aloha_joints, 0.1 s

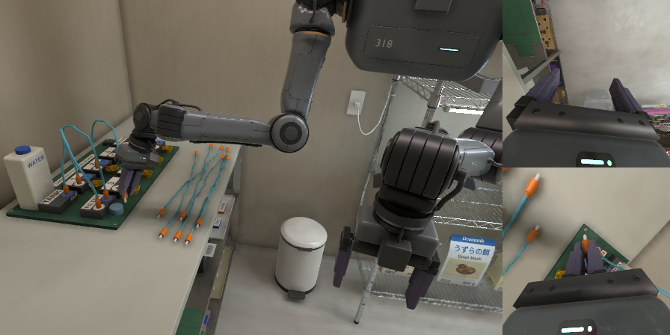R joints 22 -3 68 94 38 -76 7, 333 -645 116, 32 -25 -91, 83 -39 40, 12. L joints 32 -14 -32 74 20 -110 15, 535 -30 226, 0 0 -100, 0 100 0, 94. Torso joints 616. Base. Camera 905 -124 590, -84 -25 -48, -32 95 6
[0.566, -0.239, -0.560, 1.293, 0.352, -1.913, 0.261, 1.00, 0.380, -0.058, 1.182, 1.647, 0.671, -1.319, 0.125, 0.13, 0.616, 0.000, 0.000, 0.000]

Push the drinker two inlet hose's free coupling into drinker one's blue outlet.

[0.565, -0.239, -0.561, 1.294, 0.353, -1.912, 0.261, 1.00, 0.271, -0.069, 1.148, 1.755, 0.584, -1.201, 0.029, 0.00, 0.616, 0.000, 0.000, 0.000]
